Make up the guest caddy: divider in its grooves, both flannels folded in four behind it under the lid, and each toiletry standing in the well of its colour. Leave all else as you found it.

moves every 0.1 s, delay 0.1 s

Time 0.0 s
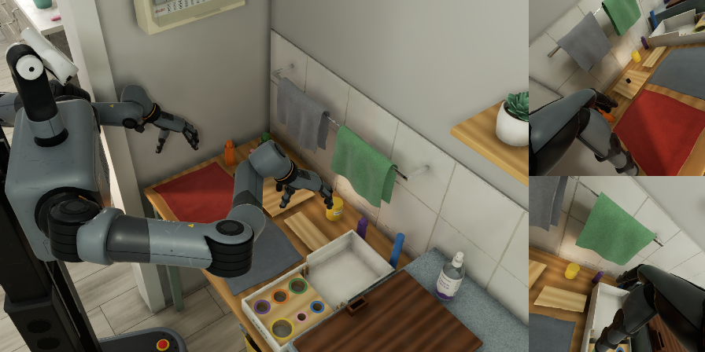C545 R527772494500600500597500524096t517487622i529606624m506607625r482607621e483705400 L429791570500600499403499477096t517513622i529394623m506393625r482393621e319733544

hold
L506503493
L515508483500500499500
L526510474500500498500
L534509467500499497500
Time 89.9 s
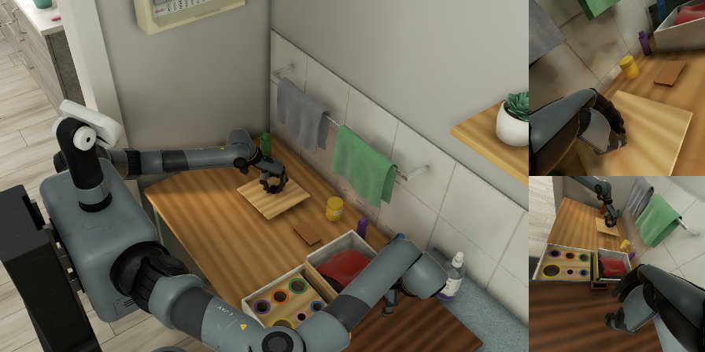C545 R570778417489598483498517599030t517523624i526570625m506570625r485570621e507719351 L507830561503600491401502485015t517471624i525440625m506437624r487460560e396780538

hold
Lm500508497r500499499
L500497499
L499485495r500499499
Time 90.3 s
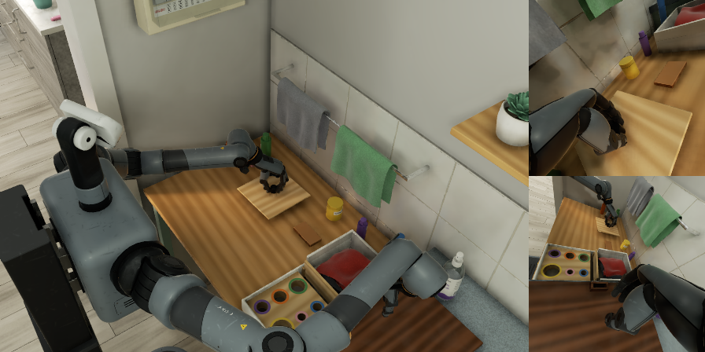C545 R570778417489598483498517599030t517523624i526570625m506570625r485570621e507719351 L508830561503600491401502485015t517470624i525440625m506437624r487458558e396780538

L498471490
L498460485
L500453480
L505453473
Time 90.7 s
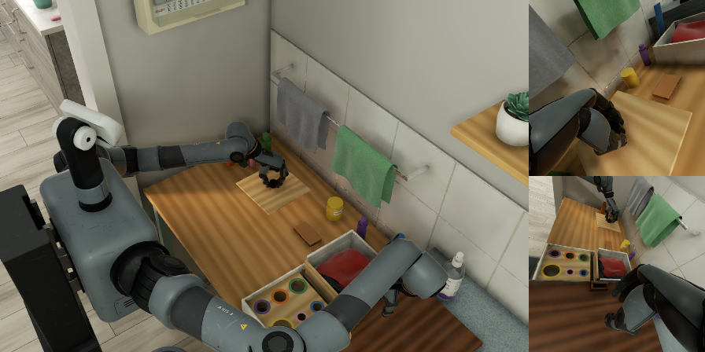C545 R570778417489598483498517598030t517523624i526570625m506570625r485570621e507719351 L507817556503600491401502485015t517470624i525440625m506438624r486458557e394778539

L511458468
L519467462499501500500
L525475459
L528482457500501500500
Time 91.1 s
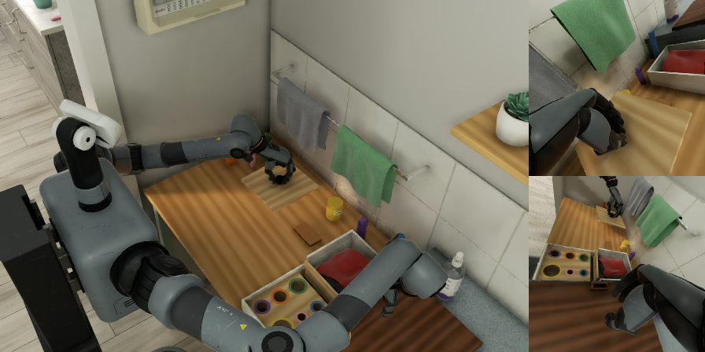C545 R570778417490598483498517598030t517523624i526570625m506570625r485570621e507719351 L513801541503600491401502486015t517470624i525440625m506438624r486458557e399777540

L529484457500501500500
L530487456
L530489457500501500500
L531492456
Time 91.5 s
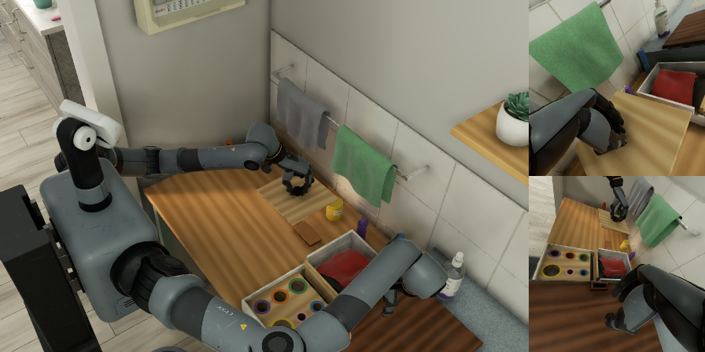C545 R570778417490598483498517598030t517523624i526570625m506570625r485570621e507719351 L526795522503600491401501487015t517470624i525440625m506438624r486458557e414775536

L532495456500501500500
L531498457
L531500457
L532502456499501499500e531487477
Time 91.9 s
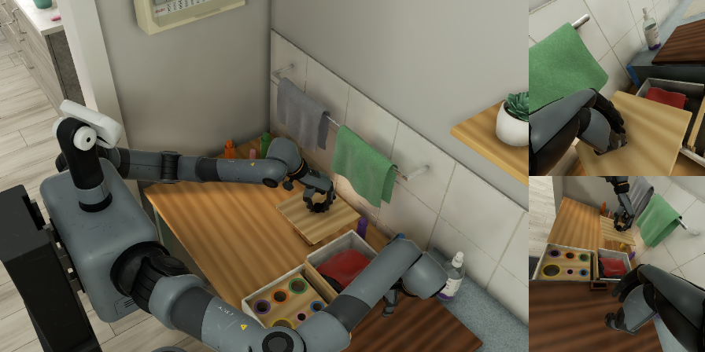C545 R570778417490598483498517598030t517523624i526570625m506570625r485570621e507719351 L540794504502600491401501488015t517470624i525440625m506438624r486458557e429772527

L533504456e531478483
L531508458e530473485
L528512463e526479479
L522522471e518491475
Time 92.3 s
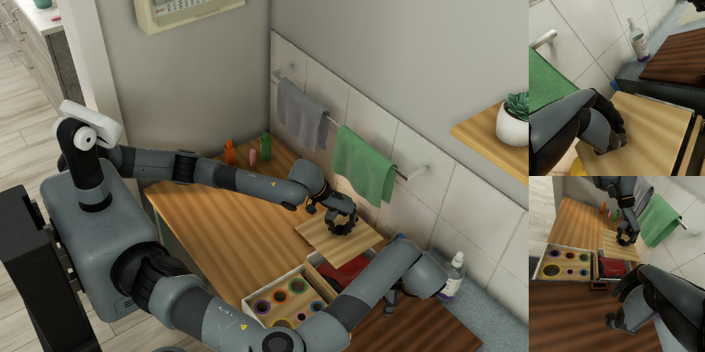C545 R570778417490598483498517598030t517523624i526570625m506570625r485570621e507719351 L554797485502600491401501489015t517470624i525440625m506438624r486458557e443764518

L515530480
L509530489
L505523494
L502513497500500500500
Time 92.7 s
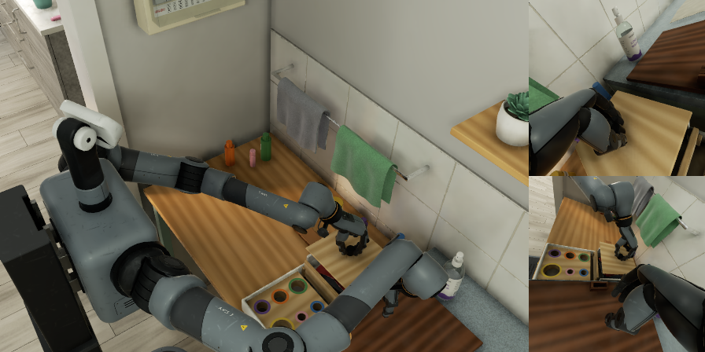C545 R570778417489598483498517599030t517523624i526570625m506570625r485570621e507719351 L561808477502600491401501489015t517470624i525440625m506438624r486458557e449762508

L501505499
hold
hold
hold
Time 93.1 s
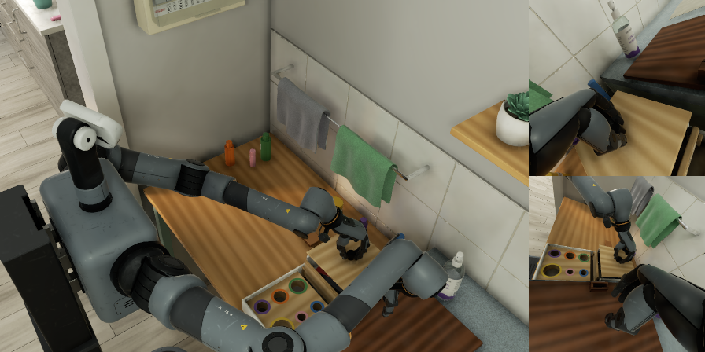C545 R570778417489598483498517599030t517523624i526570625m506570625r485570621e507719351 L561811477502600491401501489015t517470624i525440625m506438624r486458557e449762506

hold
hold
L499504500501501500500
L499509500502502500500
L499512500
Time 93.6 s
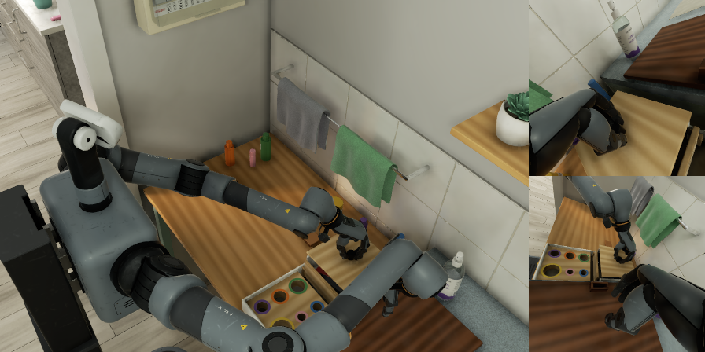C545 R570778417489598483498517599030t517523624i526570625m506570625r485570621e507719351 L561812477502600491401501490015t517470624i525440625m506438624r486458557e449762506

L500512500
L500508500
hold
L499500500
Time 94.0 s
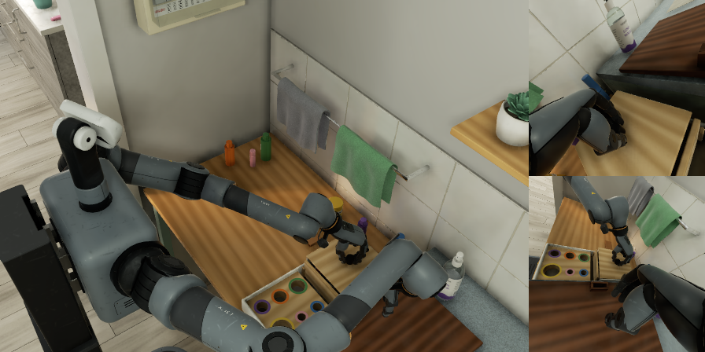C545 R570778417489598483498517599030t517523624i526570625m506570625r485570621e507719351 L561817477502600492400501491015t517470624i525440625m506438624r486458557e449763504

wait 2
Lt501491498i500504499m500504499
Lt500499500i500501500m500501500
Lt500501500i500499500m500499500
Lt500502500i500499500m500498500
L500501500t500502500i500498500m500498500
Lt500502500i500497500m500497500
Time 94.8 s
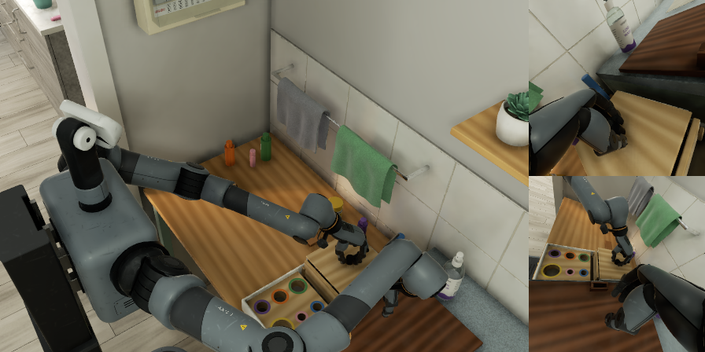C545 R570778417489598483498517599030t517523624i526570625m506570625r485570621e507719351 L561817477502600492400501491019t517473624i525438625m506435625r486458557e449763504

Lt500507500i501489500m500492500r500501504
Li501489500r500501505
Lr500501505
Lm500498500r500501505
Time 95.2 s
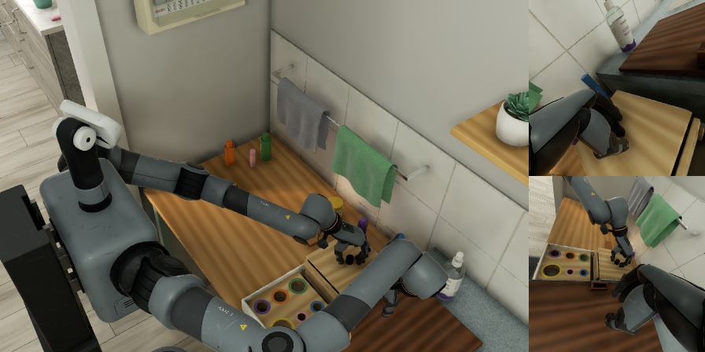C545 R570778417489598483498517599030t517523624i526570625m506570625r485570621e507719351 L561817477502600492400501491034t517479624i526428625m506428625r487459561e449763504

Lr500501505
hold
hold
hold
L499491500
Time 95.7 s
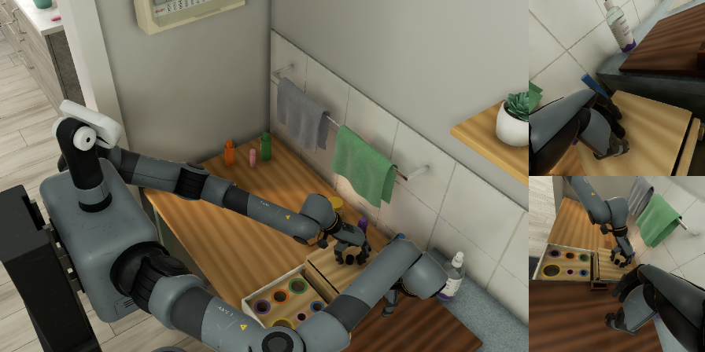C545 R570778417489598483498517599030t517523624i526570625m506570625r485570621e507719351 L561817477502600492400501491037t516480624i526426625m506427625r487460566e449763504

L499477501
L497473506498496499500t500504500i500496500m500495500
L492482514496489497500t500510500i501490500m500490500
L488493520494484496500t500515500i501486500m500485500
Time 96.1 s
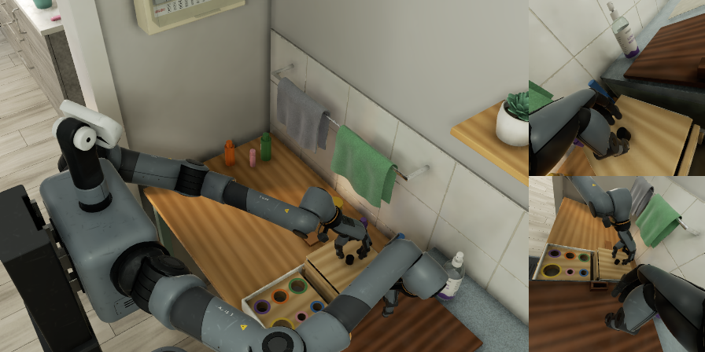C545 R570778417489598483498517599030t517523624i526570625m506570625r485570621e507719351 L561810478503600491401502489039t516481624i526425625m506425625r487460566e449763507

L487498521493483496500t500516500i501485500m500485500
L487500521493483496500e482515514
L488501522494482496500e483512514
L489501522494483496500e485507516
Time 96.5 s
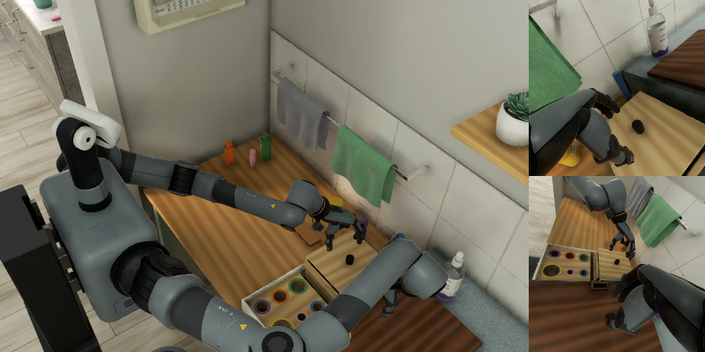C545 R570778417489598483498517599030t517523624i526570625m506570625r485570621e507719351 L556808486512598483407505464073t516498624i528408625m506408625r487460566e441770514

L490502524494483496500e485507515
L491502528494483496500e486509510
L493504532493483496500e486510506
L496505537494483496500
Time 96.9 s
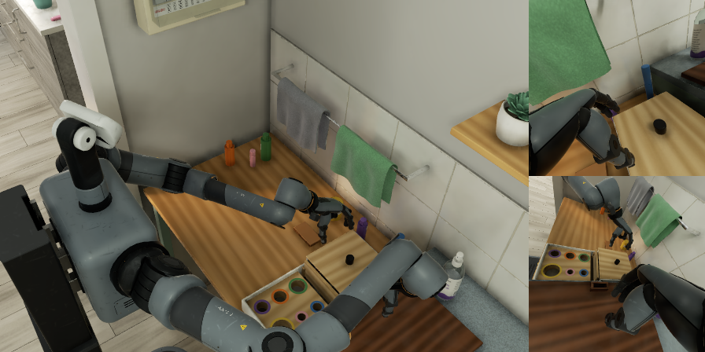C545 R570778417489598483498517599030t517523624i526570625m506570625r485570621e507719351 L552808497523595479420507440077t516500624i528407625m506407625r487460566e434774520

L499508542494483496500
L502510547494483496500
L505511551494484496500
L506512552495485496500
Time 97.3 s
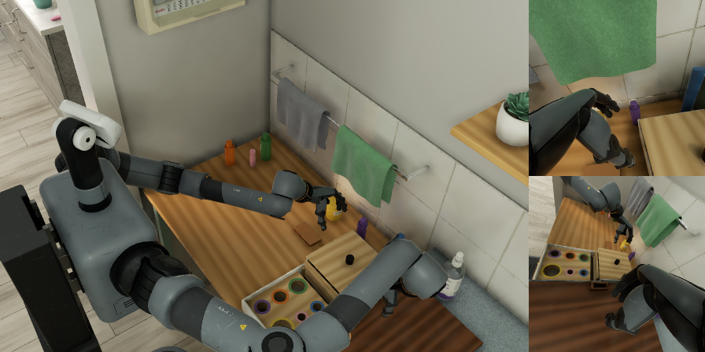C545 R570778417490598483498517599030t517523624i526570625m506570625r485570621e507719351 L551811515535591478438504421077t516500624i528407625m506407625r487460566e430777521

L507511550495486496500
L507509541496489497500
L505507529498492498500e506493502
L503503517499495498500
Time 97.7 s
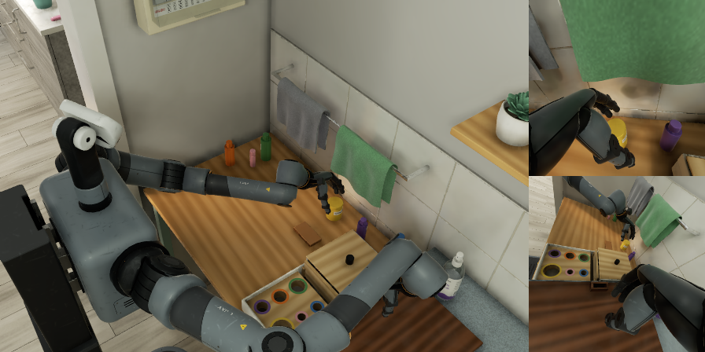C545 R570778417490598483498517599030t517523624i526570625m506570625r485570621e507719351 L554816536543587479455500410077t516500624i528407625m506407625r487460566e432775521

L501501507
L500500502
hold
hold
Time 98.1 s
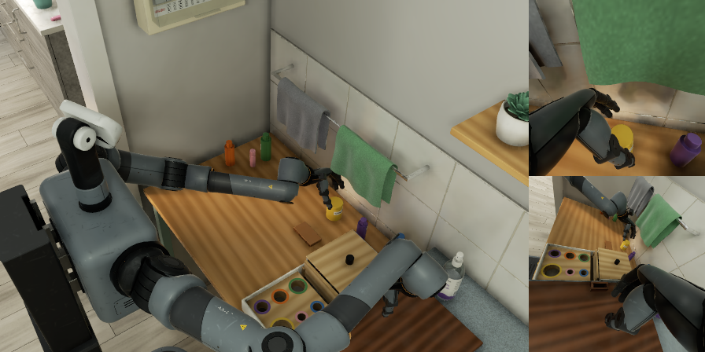C545 R570778417490598483498517599030t517523624i526570625m506570625r485570621e507719351 L555817540546586480460500409077t516500624i528407625m506407625r487460566e432774522

L502510502
L503519503
L502521502
L501518500
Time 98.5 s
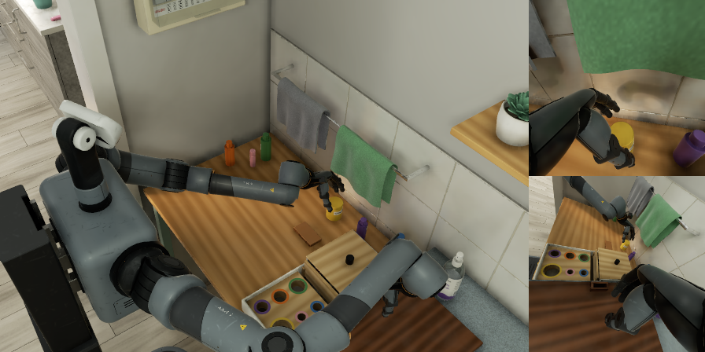C545 R570778417490598483498517599030t517523624i526570625m506570625r485570621e507719351 L556822541546587480459500409077t516500624i528407625m506407625r487460566e434774520

L500511500
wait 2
Lt500499500m500502500
Lt500497500i500503500m500504500
Lm500504500
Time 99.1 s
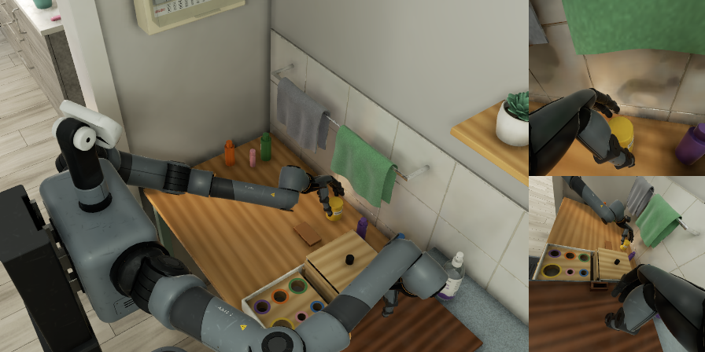C545 R570778417490598483498517599030t517523624i526570625m506570625r485570621e507719351 L556826541546586480459500409076t516500624i528407625m506407625r487460566e435774518

Lt500497500m500505500
Lt500497500i500503500m500505500
Lt500497500m500505500
Lt500497500i500503500m500505500
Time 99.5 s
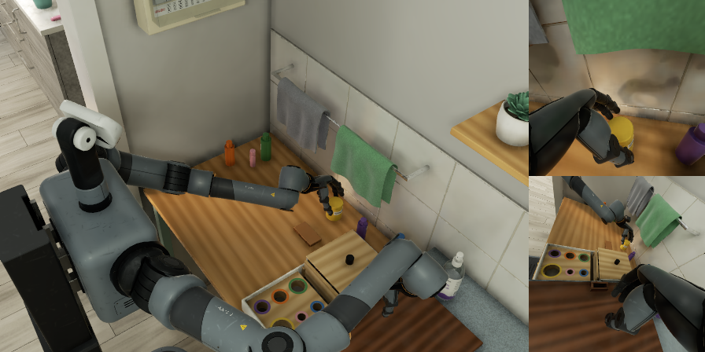C545 R570778417489598483498517599030t517523624i526570625m506570625r485570621e507719351 L556826541546587480459500409068t516496624i527410625m506413625r487460566e435774518

Lt500497500i500503500m500505500
Lt500497500m500505500
Lt500497500i500503500m500506500
Lt500497500i500503500m500506500
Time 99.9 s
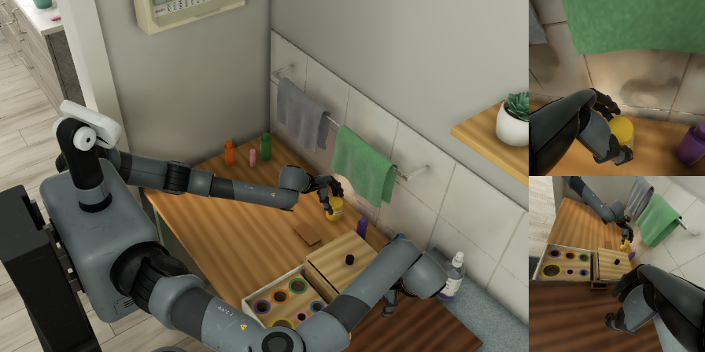C545 R570778417489598483498517599030t517523624i526570625m506570625r485570621e507719351 L556826541546587480459500409059t517493624i527414625m506419625r487460566e435774518

Lt500496500m500506500
Li500503500m500506500
Lt500496500i500504500m500506500
Lt500501499m500501499
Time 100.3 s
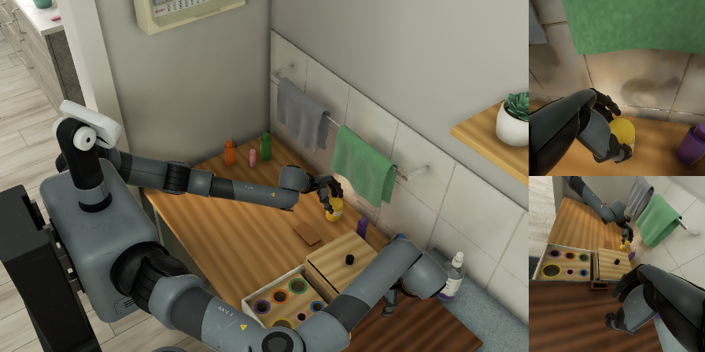C545 R570778417489598483498517599030t517523624i526570625m506570625r485570621e507719351 L556826541546587480460500409051t517489624i527417625m506426625r487460566e435774518

Lt500501500i500505500
Li500505500
Li499506500
L499500500i499506500
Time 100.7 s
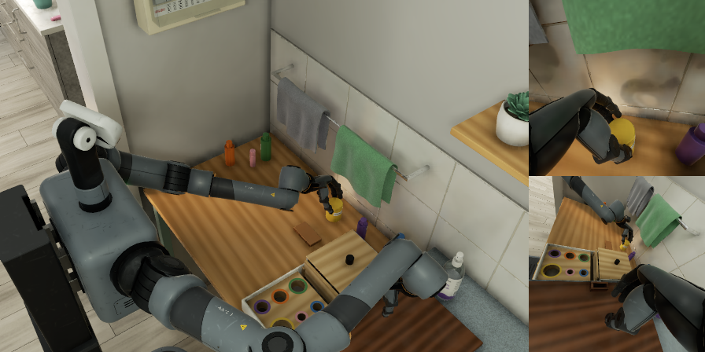C545 R570778417489598483498517599030t517523624i526570625m506570625r485570621e507719351 L556826541546587480460500409049t517491624i526423625m506427625r487460566e435774518

Li499507500
Lt500499500i500502499
L500500500t500492500i500504499m500503500
Lt501484498i500506498m500506498r500500497
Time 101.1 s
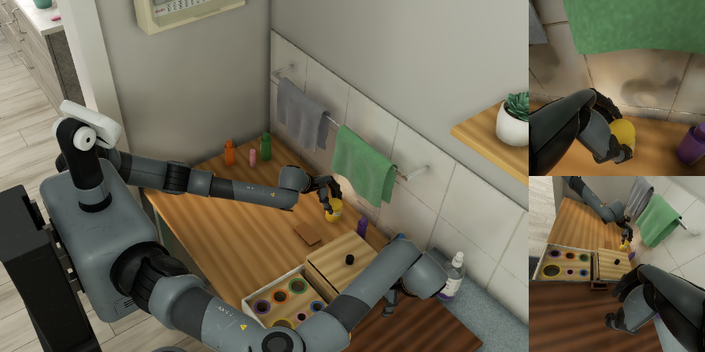C545 R570778417490598483498517599030t517523624i526570625m506570625r485570621e507719351 L556826541546587480459500409047t517491624i526428625m506427624r487460566e435774518

Lt501480498i499509498m500507498
L500498500t501482498m500507498r500500497
L497487499t501481498i499511498m500509498r500500497
L493474498r500500497
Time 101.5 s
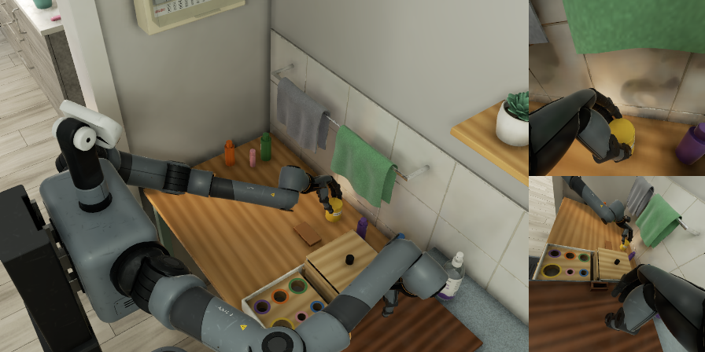C545 R570778417489598483498517599030t517523624i526570625m506570625r485570621e507719351 L556826541546587480459500409044t516488624i526428625m506428624r487460563e435774518

L484464493t502481498r500500497
L474460488e475508519
L472462479500503500500r500499497
L475468469500506500500
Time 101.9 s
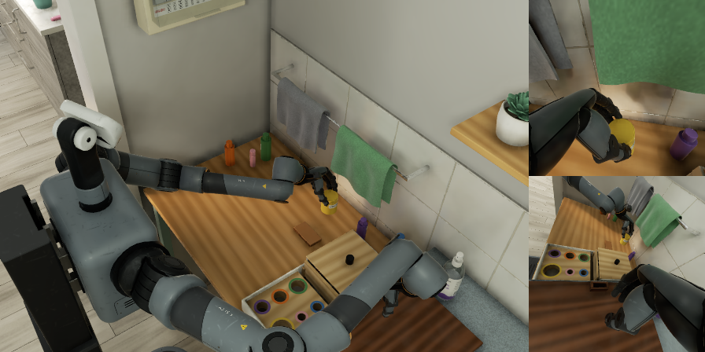C545 R570778417489598483498517599030t517523624i526570625m506570625r485570621e507719351 L550812538546586480460500409044t516489624i526429625m506429625r487460560e427777524

L481477458500509501500
L486485451500511501500r500499499
L488490448500511500500e494506497
L488490448500512500500e496504497
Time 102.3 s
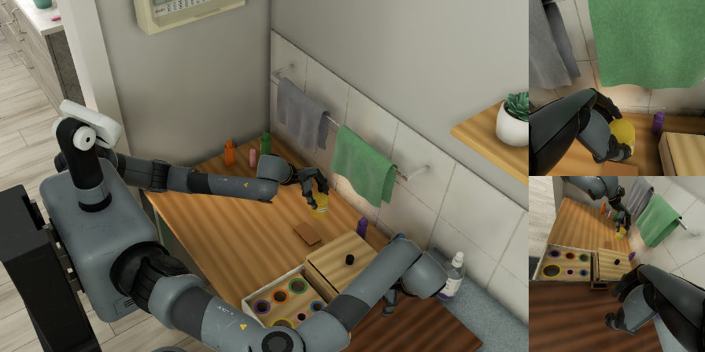C545 R570778417489598483498517599030t517523624i526570625m506570625r485570621e507719351 L541802522543587475449500414044t516489624i526429625m506429625r487458557e420781526

L488490449499512501500e498504496
L488490449499512501500e500504494
L487491448500512500500e501504493
L487492449500512500500e502504493
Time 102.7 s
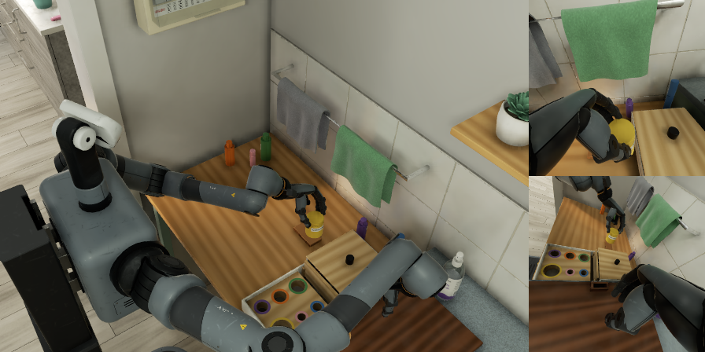C545 R570778417489598483498517598030t517523624i526570625m506570625r485570621e507719351 L536798499538587468435500424044t516489624i526429625m506429625r487458557e419783524

L486494449500512500500e503504492
L485494449500513500500t503481497r500499499e504503491
L485495449499513501500e504503491
L484497449499513501500e505502490
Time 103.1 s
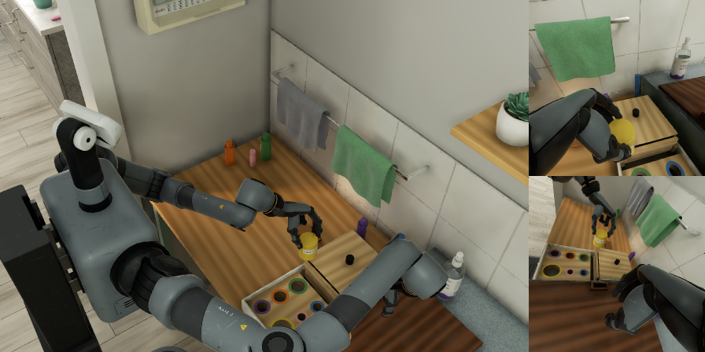C545 R570778417489598483498517599030t517523624i526570625m506570625r485570621e507719351 L530795476532587462422501437044t516489624i526429625m506429625r486458557e420785520

L484498450500512500500e505502490
L483499450500512500500e507501491
L483500449500513500500e512494499
L483502450500513500500e512492499
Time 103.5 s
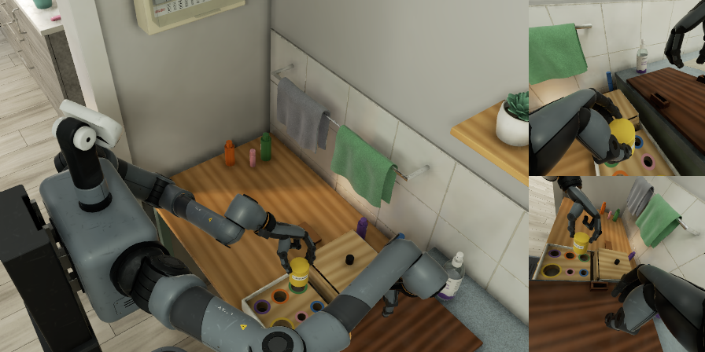C545 R570778417489598483498517599030t517523624i526570625m506570625r485570621e507719351 L522794454524587456412500453044t517489623i526429625m506429625r486457556e422785516

L483505453499513500500e508497493
L483511459499511500500e503503490
L486523474500507500500
L490533490500503500500
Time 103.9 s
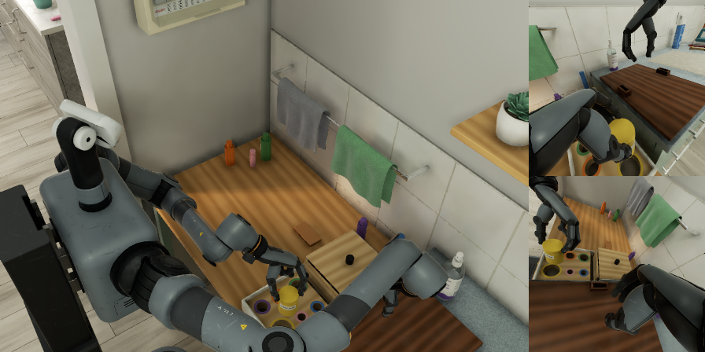C545 R570778417489598483498517599030t517523624i526570625m506570625r485570621e507719351 L515797433516587453405500469044t517489623i526429625m506429625r486457556e426784514

L494532499
L496525501
L498514501
L499506501
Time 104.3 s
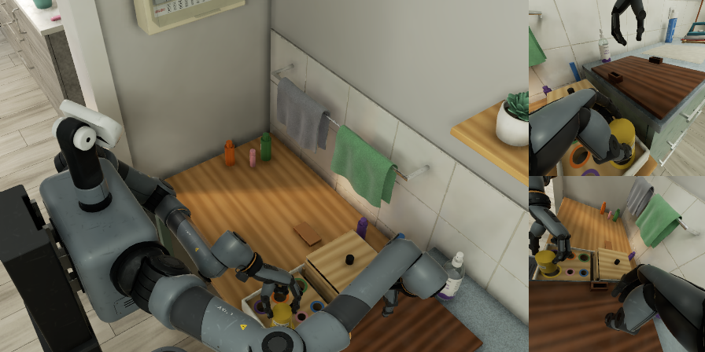C545 R570778417489598483498517599030t517523624i526570625m506570625r485570621e507719351 L512809431514587452404500472044t517489623i526429625m506429625r486457556e421788513

hold
hold
L499500500
hold
L500500500
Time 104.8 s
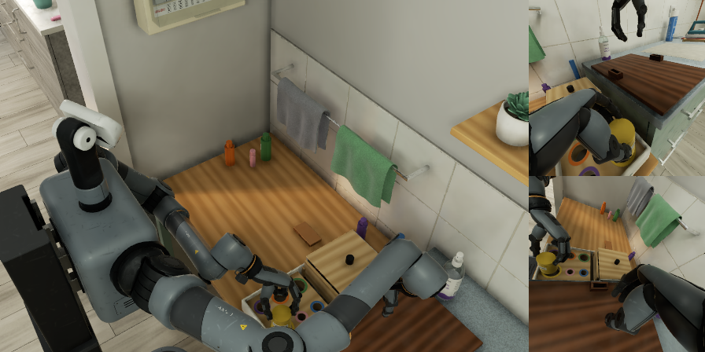C545 R570778417489598483498517599030t517523624i526570625m506570625r485570621e507719351 L511811431514587452404500472044t517489623i526429625m506429625r486457556e420788513

L502503502
L503506504
L502505504
hold
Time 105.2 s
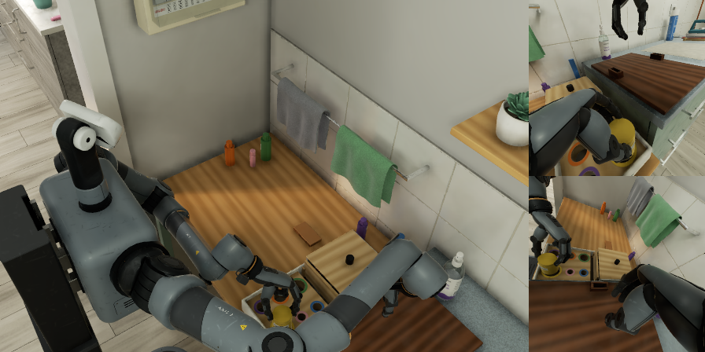C545 R570778417489598483498517599030t517523624i526570625m506570625r485570621e507719351 L512813431514587452404500472044t517489623i526429625m506429625r486457556e420788513

hold
hold
L500502501
L500505502
L500508501e500499502
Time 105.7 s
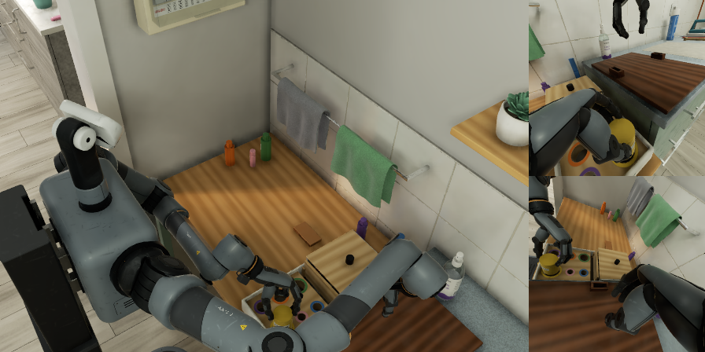C545 R570778417489598483498517599030t517523624i526570625m506570625r485570621e507719351 L512813432514587452404500472044t517489623i526429625m506429625r486457556e420788513

L500510500
L500510501
L500510501
L500506500
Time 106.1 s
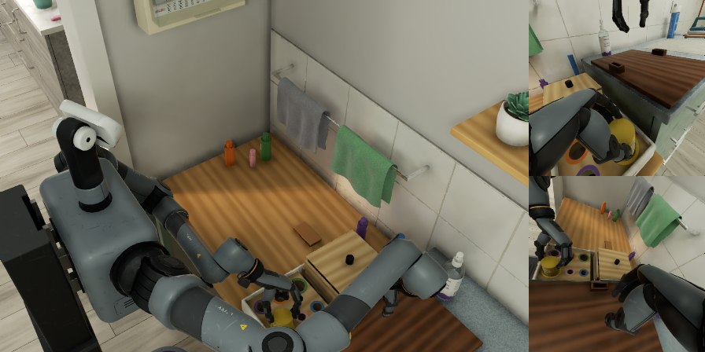C545 R570778417489598483498517599030t517523624i526570625m506570625r485570621e507719351 L512818432514587452404500472044t517489623i526429625m506429625r486457556e419789513

hold
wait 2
Rt500499500i500502500m500501500
Rt499492501i501511502m500506501r500495498
Rt499479501i502521502m500518502r502479485 Lt501481498m500509497
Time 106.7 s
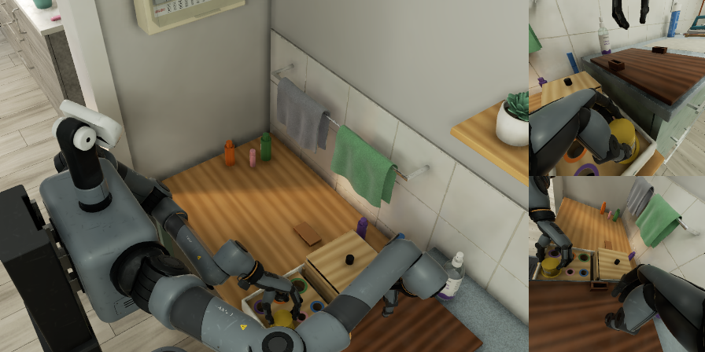C545 R570778417489598483498517599031t517523624i526570625m506570625r485570621e507719351 L512819432514587452404500472044t517489623i526429625m506429625r486457556e419789513

Rt500473500i503530499m500528501r502473468
Rt501473497m500529499r501478456
Ri501513497m500519498r500493466
Rr500498483
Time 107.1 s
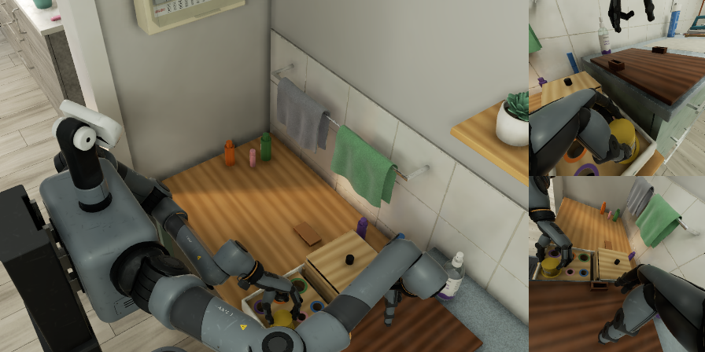C545 R570778417489598483498517599088t517495624i529601625m506598626r487541587e507719351 L512819432514587452404500472044t516489623i526429625m506429624r486457556e419789513

Rt500497499r500499493
Rr500500496
Ri500501500
hold
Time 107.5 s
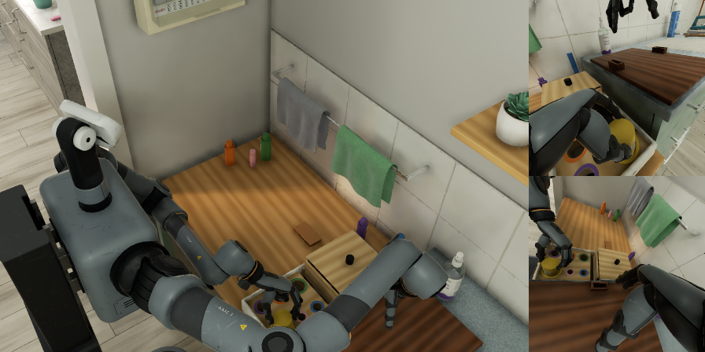C545 R570778417489598483498517599096t517487622i529606624m506607625r487540568e507719351 L512819432514587452404500472044t516489623i526429625m506429624r486457556e419789513

L500504500
L500509500
L499511500
L499511500t501482498i499509498m500508497
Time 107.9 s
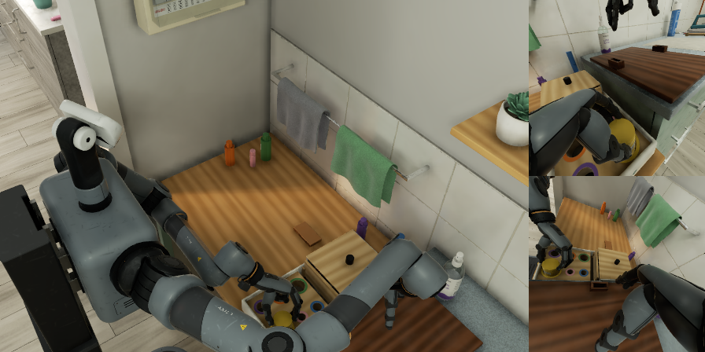C545 R570778417490598483498517599096t517487622i529605624m506607625r487541567e507719351 L512821432514587452404500472044t516489623i526429625m506429624r486457556e418789513

L500508501t501492500i500504500m500504499
Lt500501500i500499500m500499500
Lt500501500
Lt500501500i500498500m500498500
